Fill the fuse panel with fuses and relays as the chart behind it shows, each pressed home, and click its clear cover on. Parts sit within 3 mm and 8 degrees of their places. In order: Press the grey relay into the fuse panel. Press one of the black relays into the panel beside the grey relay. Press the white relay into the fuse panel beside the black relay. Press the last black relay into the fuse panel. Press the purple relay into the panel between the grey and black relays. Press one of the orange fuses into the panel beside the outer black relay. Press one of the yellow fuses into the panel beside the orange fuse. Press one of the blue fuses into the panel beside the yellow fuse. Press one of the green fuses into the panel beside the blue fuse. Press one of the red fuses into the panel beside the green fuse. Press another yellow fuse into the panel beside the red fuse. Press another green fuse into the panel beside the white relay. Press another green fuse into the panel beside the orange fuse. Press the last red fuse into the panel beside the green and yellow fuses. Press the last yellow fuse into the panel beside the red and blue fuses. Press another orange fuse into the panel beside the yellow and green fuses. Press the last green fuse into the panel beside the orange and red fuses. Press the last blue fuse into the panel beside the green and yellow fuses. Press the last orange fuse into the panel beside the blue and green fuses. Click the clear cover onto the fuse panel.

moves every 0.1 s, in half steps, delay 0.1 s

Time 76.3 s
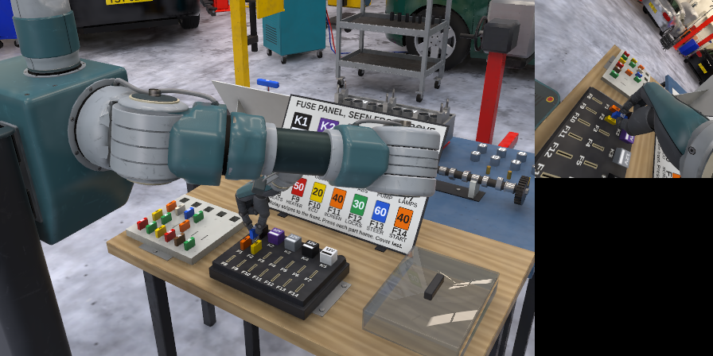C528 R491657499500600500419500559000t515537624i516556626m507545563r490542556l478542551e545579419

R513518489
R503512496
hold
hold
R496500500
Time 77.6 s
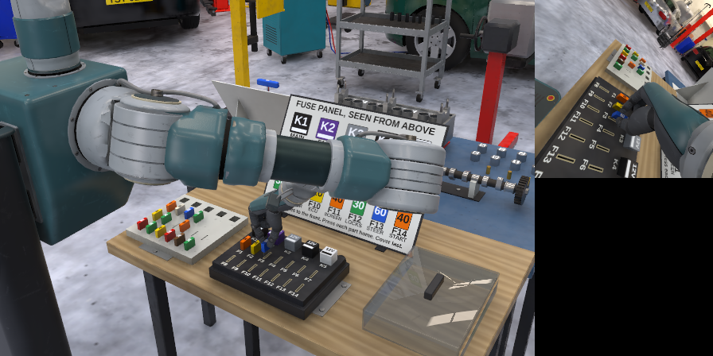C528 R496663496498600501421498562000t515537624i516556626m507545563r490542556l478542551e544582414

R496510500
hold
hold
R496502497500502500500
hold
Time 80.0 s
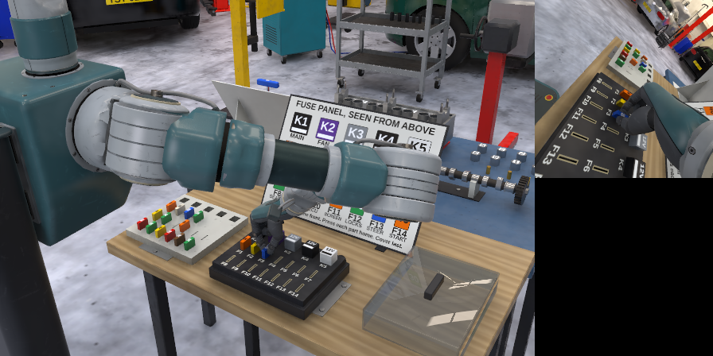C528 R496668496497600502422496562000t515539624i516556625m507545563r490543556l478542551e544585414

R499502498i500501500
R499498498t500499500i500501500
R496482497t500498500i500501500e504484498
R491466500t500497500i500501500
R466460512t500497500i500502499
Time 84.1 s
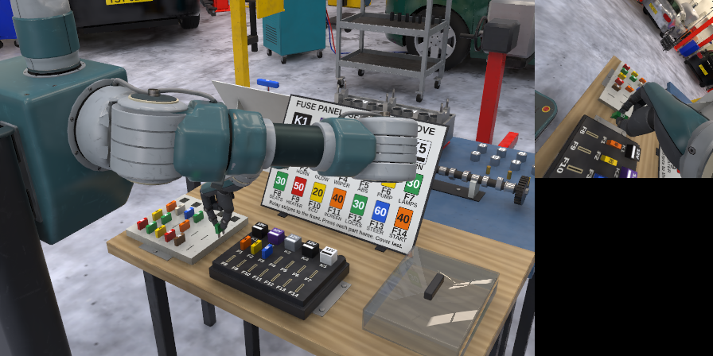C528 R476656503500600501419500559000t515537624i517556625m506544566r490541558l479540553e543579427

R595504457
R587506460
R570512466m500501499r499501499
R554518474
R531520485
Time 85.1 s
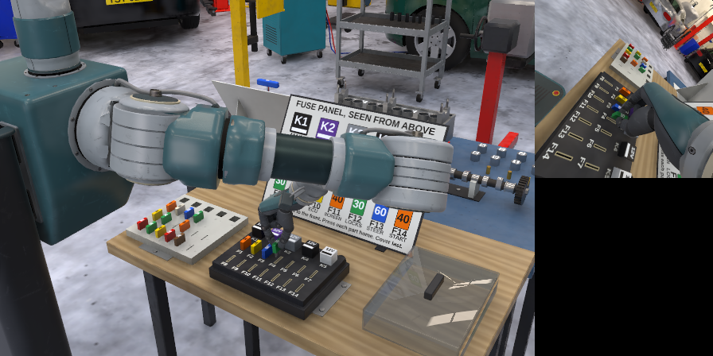C528 R501661492500600500419500559000t515537624i517556625m506545563r490542556l478541551e545579410

R497500499
hold
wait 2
R499506498502508504500
R502514499504514505500
R501516497504512503500
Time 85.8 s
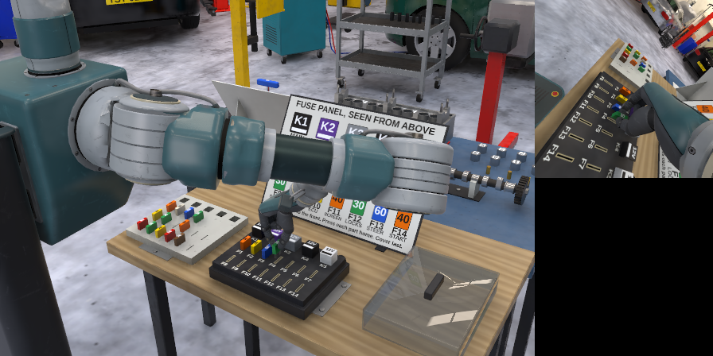C528 R502662492498600501422498563000t515537624i517556625m506545563r490542556l478541551e545580408

R499514498t502508498r500501500
R497512499
R496510502
hold
hold
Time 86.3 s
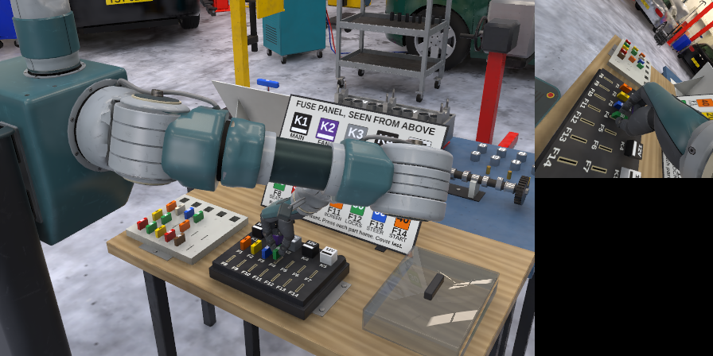C528 R502665492498600502423497564000t516536624i517556625m506545563r490543556l478541551e545581408

hold
R499504498t503518493i502483492m500499501r500500501l500500501
R500508496t504529486i505472485m500499502
R500510496t505535482i507467481m500500501
R498512496r500500499l501500499
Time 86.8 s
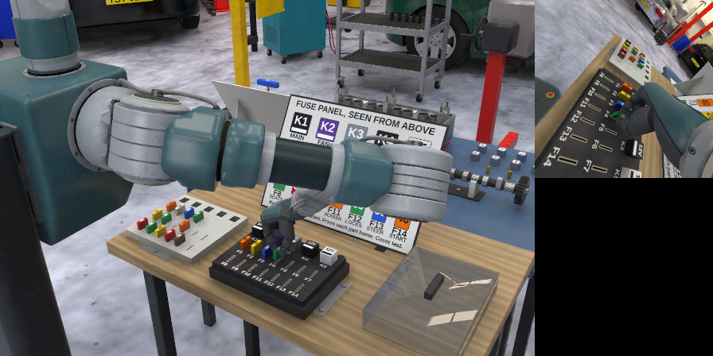C528 R502666491498600502423497564000t515538623i516555625m506544564r490543557l478541552e545581408

R499516498i507467481m500501499
R499518498
R498520496i507467480
R499524494
hold
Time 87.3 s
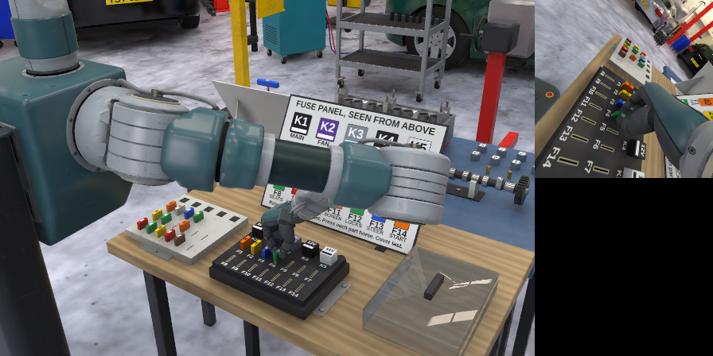C528 R502668492498600502423497564000t515538623i516555625m506545563r490543556l478541551e544582408

R500516496
hold
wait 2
R498508496t502517493i503482492
R498502496t499500500i500499500
R499500498t500499500i500501500
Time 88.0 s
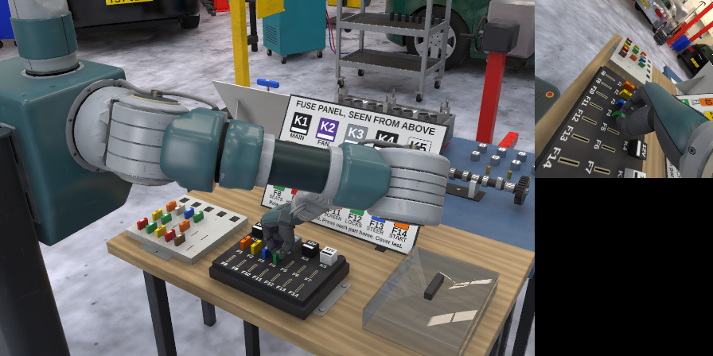C528 R502668491498600502423497564000t515538623i516556625m506545563r490543556l478541551e544583408

R497496499t500498500i500501500
R497482499t500498500i500501500
R492468502500500500500t500498500i500501500
R467460514t500498500i500501499
R438464528500498500500m500500502r500499501l500499501e504482540
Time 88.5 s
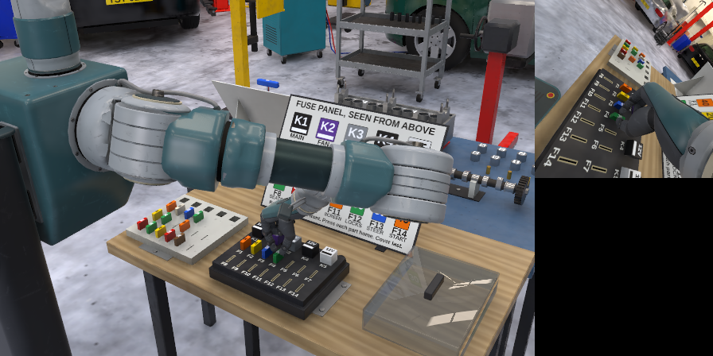C528 R501664492498600502423497564002t515535624i516559625m506545563r490543556l478541551e545581408

R413476541t500498500i499502500r500497503l501498503e500490569
R404488550499496498500t500498501m500499504r500498506l500498505e493504583
R397496549497496499500i499502501m500498508e486512591
R397498549499496498500i500501500r500500503e480516592
R399498548m500501504r500500502l501500502e472518591
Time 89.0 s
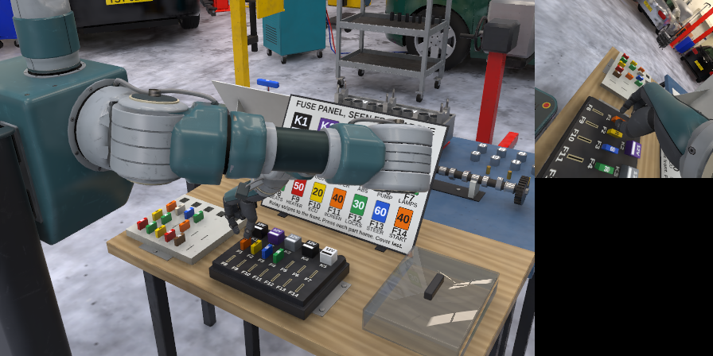C528 R477659504499600501422498562005t515532624i515561626m507543571r490540562l478539556e542581430

R399500548499498498500m500500502r500500502
R399498548499496498500m500500502r500500502l501500502
R399502548r500500502l500500502
R399504548500496500500r500500502
R403510547
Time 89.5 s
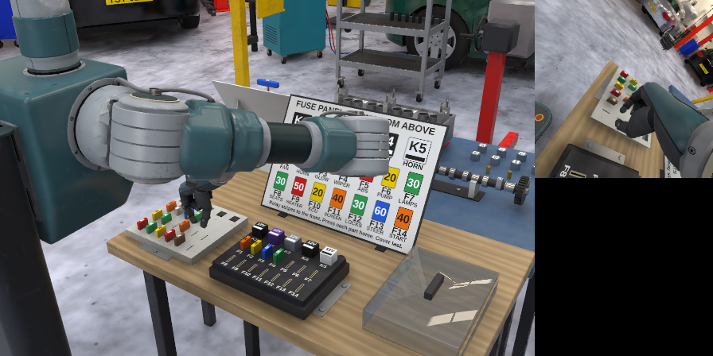C528 R452660517499600500420500560006t515532624i516561625m507544574r490540565l479539559e531588452

R413524541501498497500r500500501l500500501e441526571
R430538534
R455546522
R477548509
R494538501
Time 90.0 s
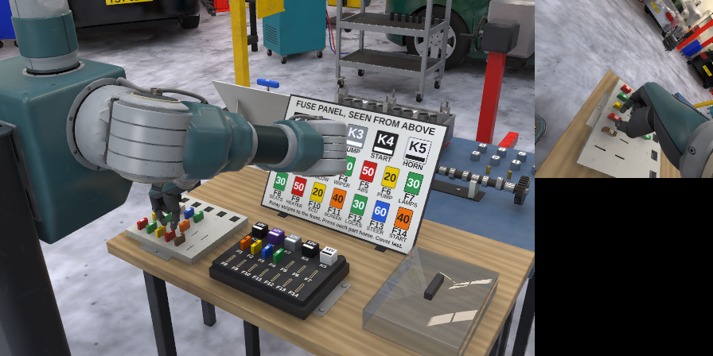C528 R437669524501600500420501559005t515532624i516561625m507544574r490540566l478539560e519595464

R499524498
R500512500
hold
hold
hold
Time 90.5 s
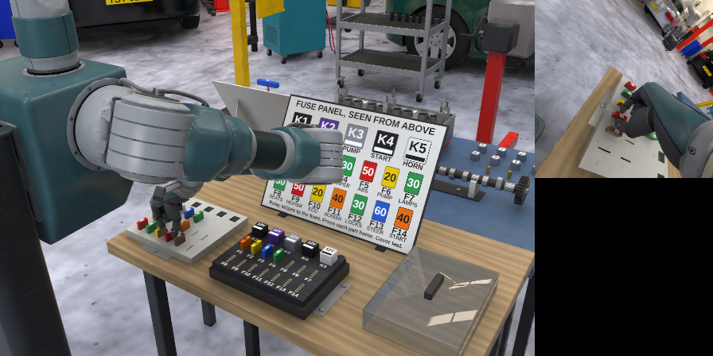C528 R437672524500600500420500559005t515532624i516561625m507544574r490540566l478539560e518597463

hold
R497502499t500505500i500496500
R497504499
Rt500505500i500496500
Rt500505500i500495500
Rt500502499i500499499
Rt501506498i501495498m500500499r500500499l501500499
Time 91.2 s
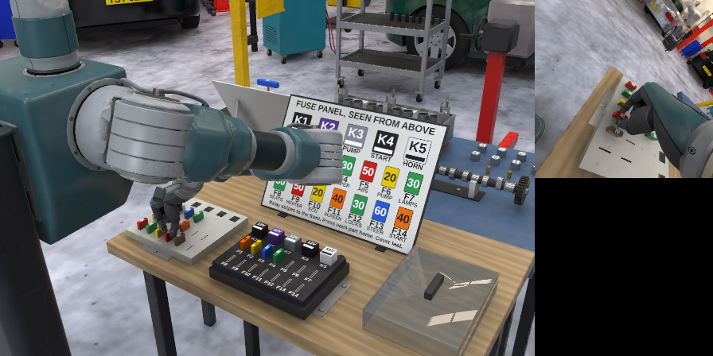C528 R437673524500600500420500559000t515536625i516558626m507544574r490540566l478539560e518598463

Rt501510496i501491496m500500497r500500497l501500497
R496498500
R496482500i502490497m500500497r500500497l501500497
R499460498m500500497r500500497l501500497
R515436490m500500497
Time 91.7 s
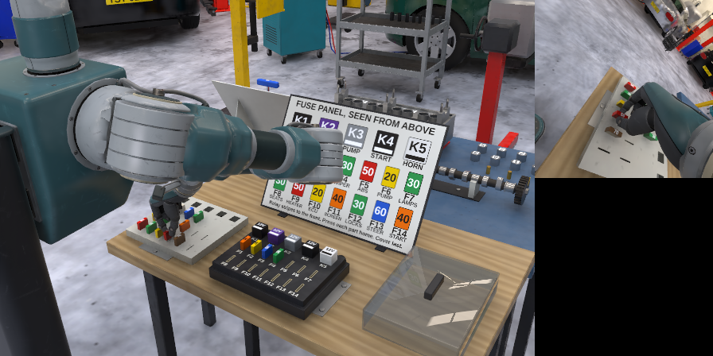C528 R437669524500600500420500559000t515538624i516557625m507544570r490540562l479539556e519596463

R534424479i501491497m500500497r500500497l500500498
R561434464m500500497r500500497l500500498e559446456
R580454455e565450436
R595478448498500501500m500500497r500501498l500501498e564460421
R598494446e557472411
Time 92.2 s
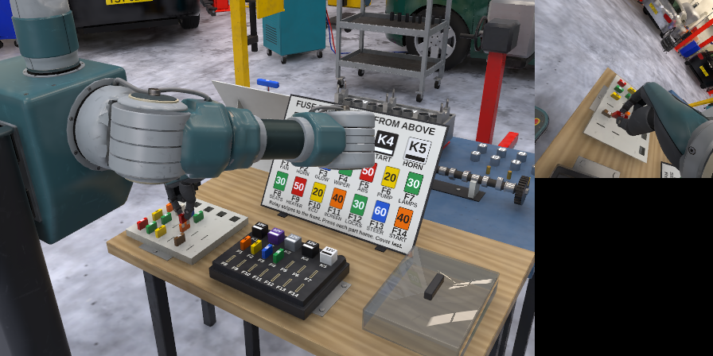C528 R454656516500600501420500559000t515538624i516557625m507544566r490540558l479539553e533584451

R599502444e549476408
R598500446t502509497m500501498r499501499l500501499e543476404
R598500446e536478403
R598500446e529480402
R598500446r500501499l500501500e521480406
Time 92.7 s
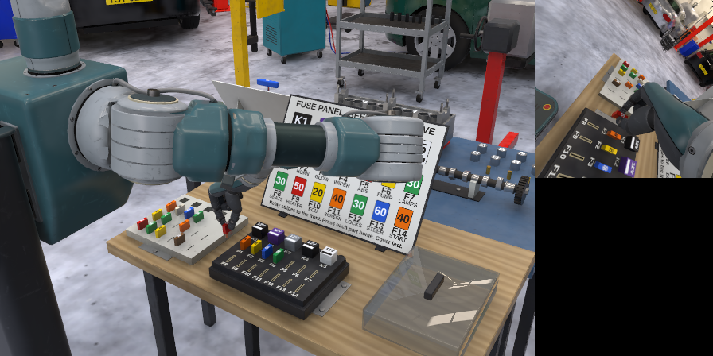C528 R480656502500600500419500559000t515538624i516557625m507545563r490541557l478541551e544579426

R598500446
R593502449
R582506454
R567512464
R551518471499500498500
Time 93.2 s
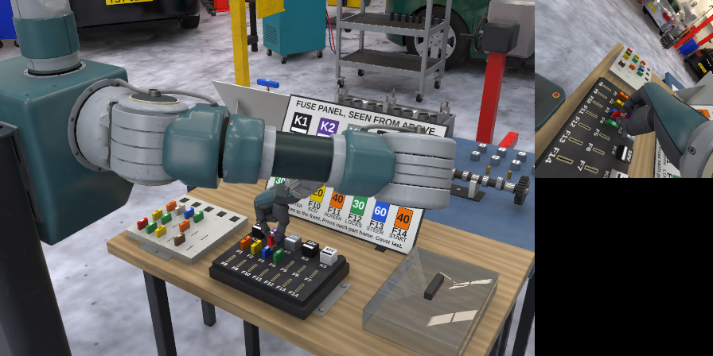C528 R503657489500600500419500559000t515538624i516557625m507545563r490542556l478542551e545577406

R530518484
R514518491
R504512498
hold
R496500500
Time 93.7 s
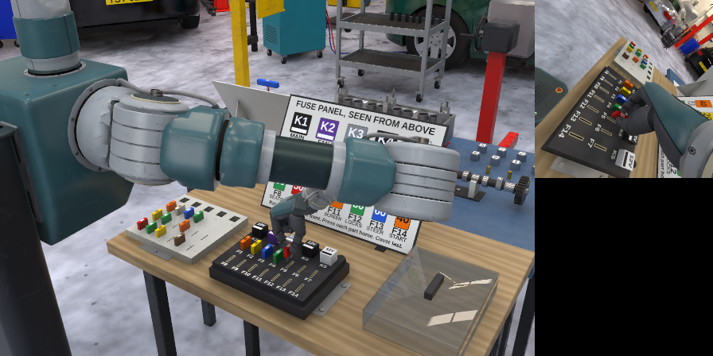C528 R507661487500600500419500559000t515538624i516557625m507545563r490542556l478542551e545578404

hold
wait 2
R499508498504502503500
R501516497507504505500
R500518496
R499514498
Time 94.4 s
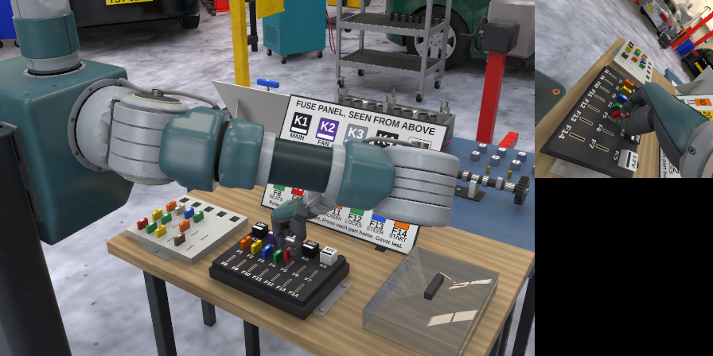C528 R508663487498600503420496560000t515538624i516557625m507545563r490542556l478542551e545580402

R496512502e501500506
R496510502
hold
hold
hold
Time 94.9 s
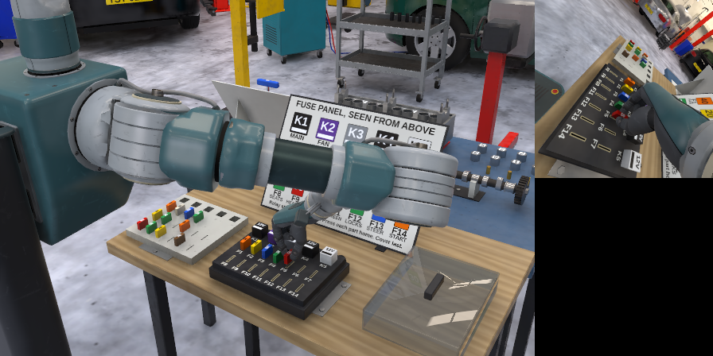C528 R508665487498600503420496560000t515538624i516557625m507545563r490542556l478542551e545580403

R498504496t502517494i503482493m500500501r500501501
R498506496t504529487i506471485l501500501
R499510498t504534482i507467480
R499512498i507466480r500500499
R498516496500500500500m500500499l500500499
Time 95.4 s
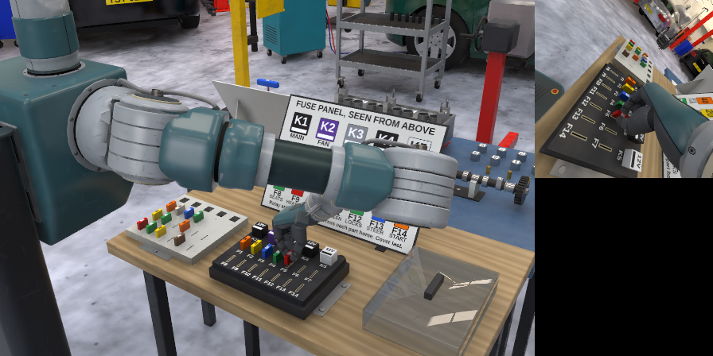C528 R508666487497600503420496560000t515539624i516556625m507545564r490543557l479542552e545581403

R498518496
R498520496
R498524496
hold
R498516496t505534482
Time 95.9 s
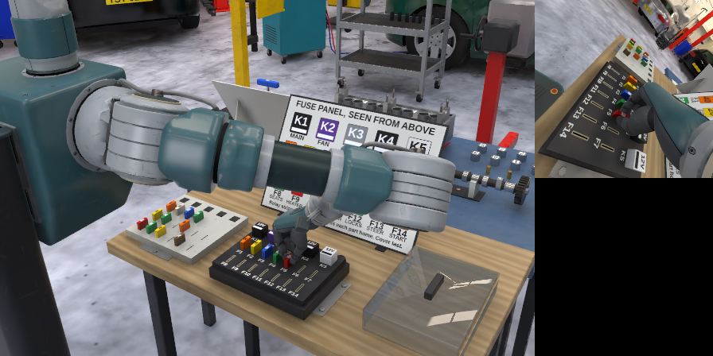C528 R508668487497600504421495561000t515539623i516556625m507545563r490542556l478542551e544582404

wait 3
R498508496t502518493i503482492
R496502497t499500500i500499500
R497502499t500499500i500501500
R497498499t500499500i500501500
R497482499t500498500i500501500
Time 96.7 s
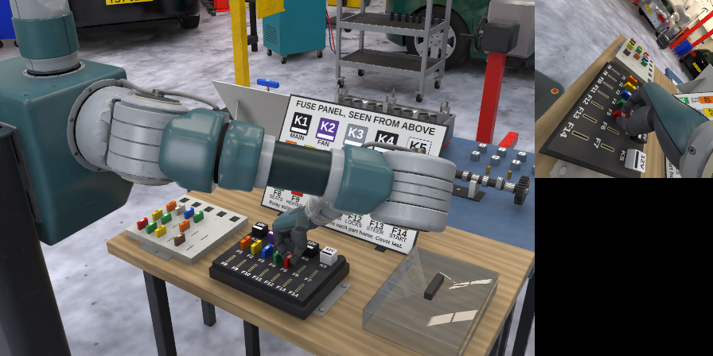C528 R508668487497600503420496560000t515538624i516558626m507545563r490542556l478542551e544582403

R492464502t500497500i500501500
R466456516i500501499
R433462532t501497500m500500502r500499502l500499501e505488538
R410476548t500498500m500498504r500499504l500498504e503494567
R400490555i499501501m500497505l500499503e499500582
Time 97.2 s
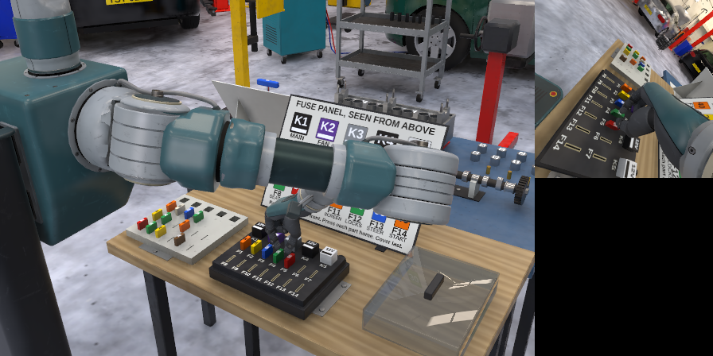C528 R500660491498600503420496560003t515534624i516560625m507545564r490542557l478541552e545579410

R397496554497498499500t500499501m499500505r500499506l501499505
R397498554m499500504
R397498554r500499505l500500503
R394500553499500498500m500500502r500500502l500500502
R397500554m500500502r500500502l500500502e465516599
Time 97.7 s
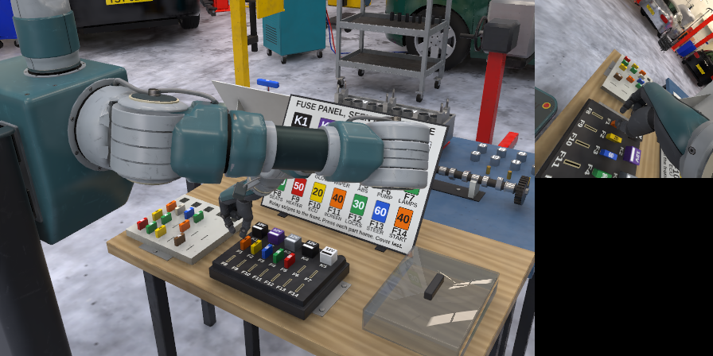C528 R475660505498600502420498560005t515533625i515561626m506543570r490540565l478540558e541582434

R398498555499500498500m500500502
R400498555m500500502
R396500552499498498500m500500502
R399504553
R399510553e432524579
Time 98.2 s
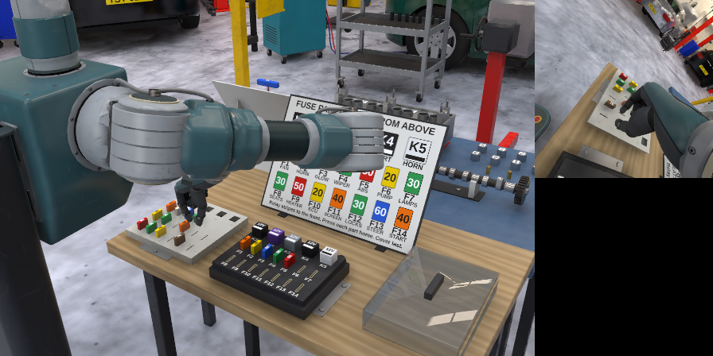C528 R449660519500600500419500559004t515533625i515561626m506543573r490540566l478540559e528588458

R410522548m500501501e433526568
R425536538
R452548525
R477548511
R493540503t500499500
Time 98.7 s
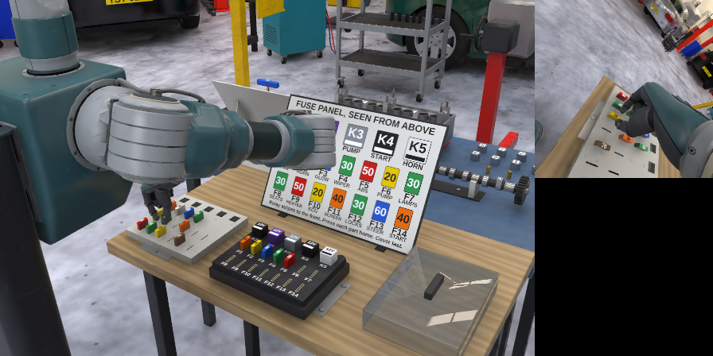C528 R431668529500600500419500559005t515533625i515561626m506544574r490540566l478540559e514595469

R497526499
R499514498
hold
hold
hold
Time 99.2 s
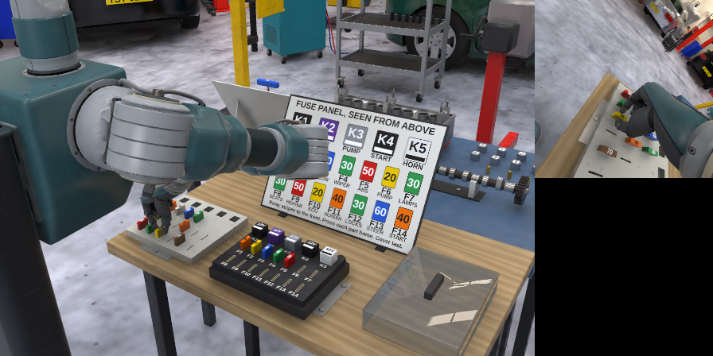C528 R431673529500600500420500559006t515532625i515561626m506544574r490540566l478540559e513598469

R497500499
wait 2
R497502499t500506500i501494500
hold
Rt500506500i501493500
Rt500502499
Rt501506498i501493498m500500499r500500499
Rt501511496i502490495m500500497r500500497l500500498
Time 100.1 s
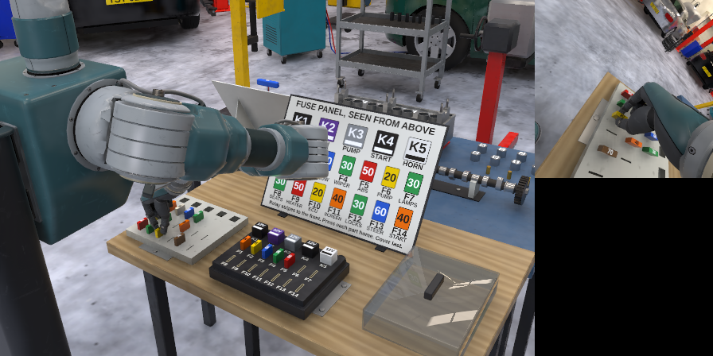C528 R431673529500600500420500559000t515536625i516557627m506544574r490540566l478540559e513598469

Rt501512496i502490495l501500497
R497498499t501513496i502489496m500500497r500500497
R496480497t501512497m500500497r500500497l501501498
R500460496t501511497m500500497r500500497l500500498
R516436488m500500497r500500497l500500498
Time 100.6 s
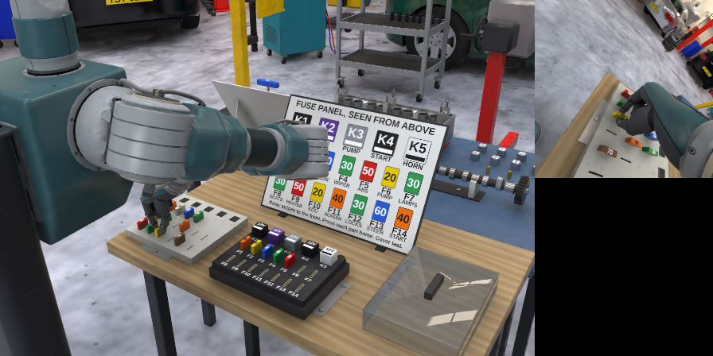C528 R431672529500600500420500559000t515537624i517556626m506544570r490540562l479540556e513597469

R538424477e549444481
R565434460m500500497r500501497l500501498e564446458
R584458449e572456437
R597482443m500500497l500501498
R600494441m500500497r499501498l500501498
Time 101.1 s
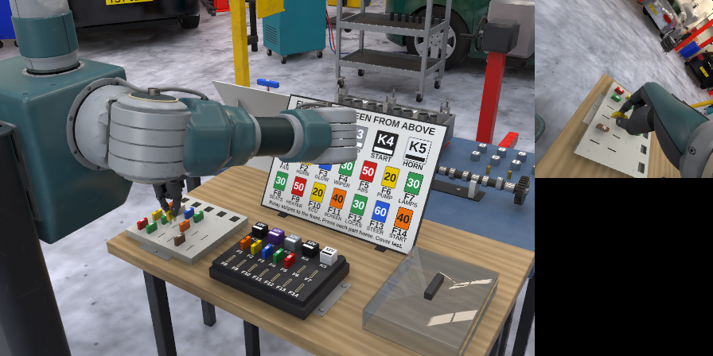C528 R446656521500600501420499559000t515537625i517556626m506544566r491541558l479541553e530585456

R602500440
R600500441
R599500442t502511497m500501499r500502499
R599500442e536474403
R600502441e529476402
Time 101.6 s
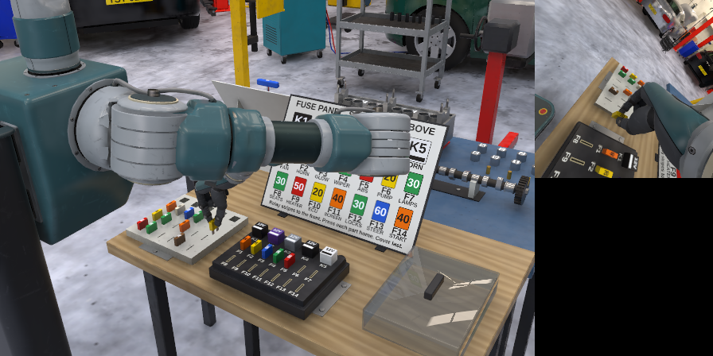C528 R472656506500600501419499559000t515537625i517556626m506545563r490543556l478542551e542579431

R601500443e521480401
R600500441e514486400
R599500444
R594504446499502498500
R585506450
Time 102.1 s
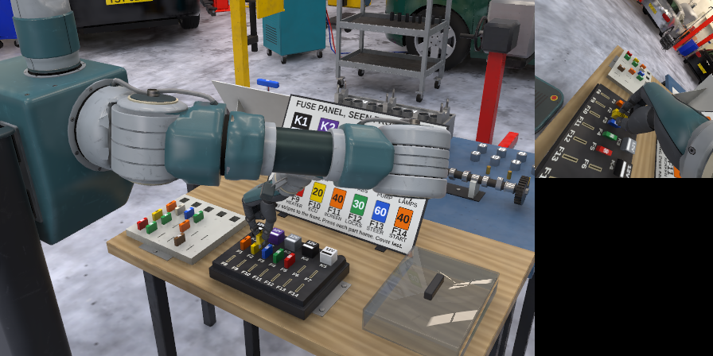C528 R498656491500600501419499559000t515537625i517556626m506545563r490543556l478542551e546576407

R570510460
R553518468
R531520481
R514518491
R504510498
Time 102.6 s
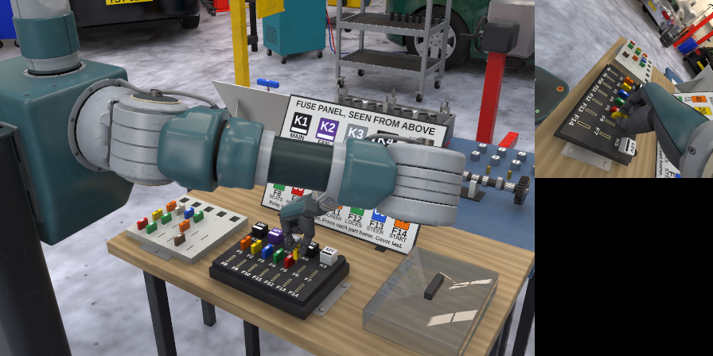C528 R513660483500600500420500560000t515537625i517556626m506545563r490543556l478542551e545577398

R499504498
hold
Rt503511496
R496500500
hold
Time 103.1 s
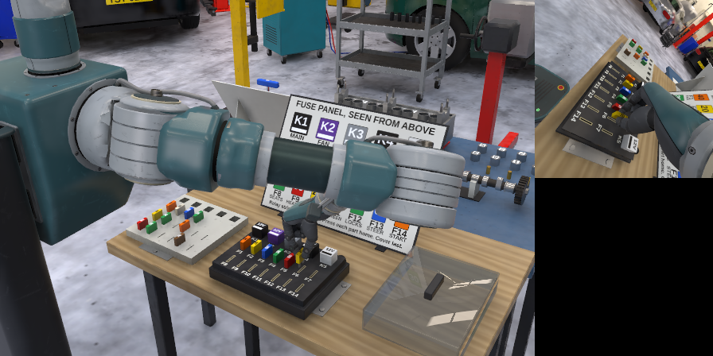C528 R513661482500600500420500560000t515537625i517556626m506545563r490543556l478542551e545577398

hold
hold
R498506501501506502500
R500514500501512502500e499502498
R500516500501510502500e500500500
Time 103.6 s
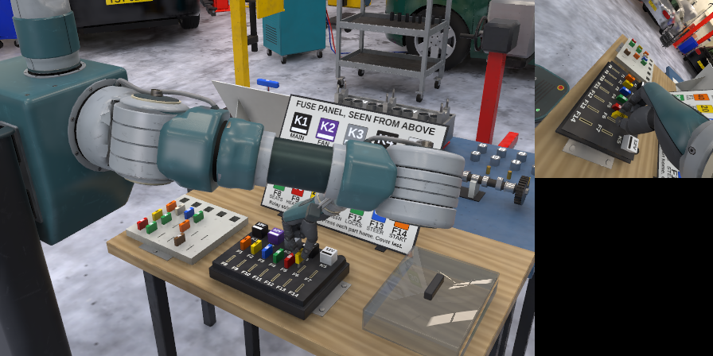C528 R513662483499600501421499562000t516537624i517556626m506545563r490543556l478542551e545577398

R498512501
R498512501
R497510499
R497506499
hold
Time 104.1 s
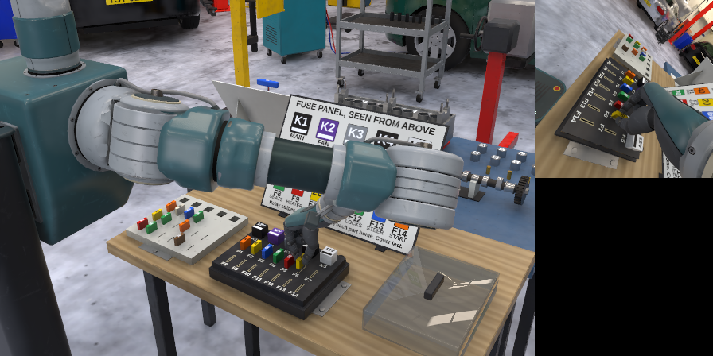C528 R514665483499600501423498564000t516537624i517556626m506545563r490543556l478542551e545578399

hold
hold
R498504496t503519493i503479491m500500501r500499501l500500501
R500508496t505531485i506468483
R500510496t506536481i507463478
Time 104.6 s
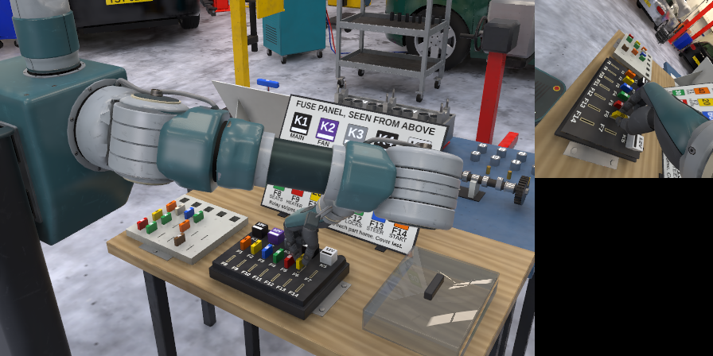C528 R514665483499600501423498564000t516538624i517556626m506545563r490543556l478542551e545578399

R498512496l501500500
R498516496m500500499r500501499
R500518496l500500499
R500522496
R500524496
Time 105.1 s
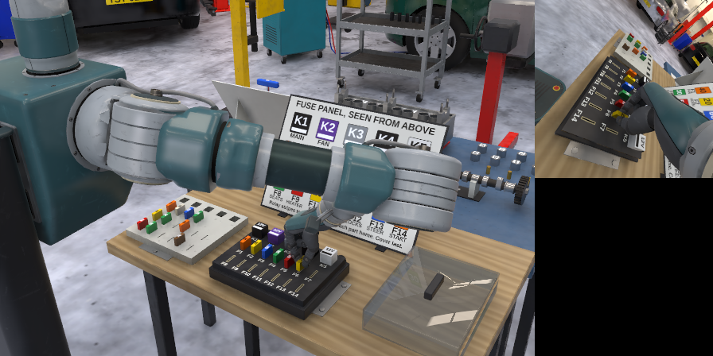C528 R514667483499600502423498564000t515539624i516556626m506545563r490543556l478542551e544579399

R500522496
Rt505535481
hold
R500518496
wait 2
R498510496t502519492i503480491
R498504496t501500500i500499500
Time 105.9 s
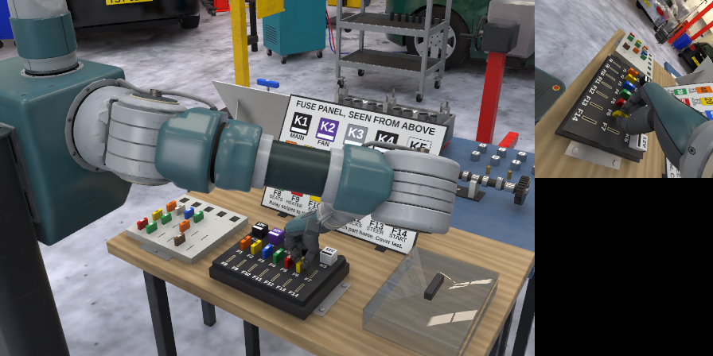C528 R514668483498600502423498564000t515539624i517556626m506545563r490543556l478542551e544580399

R498502496t500499500i499501500
R496496495t499498500
R495480498t499498500i499501499
R493464503t500497500i499501499
R472458525t500495500i499503499m500499504r500498504l501498502
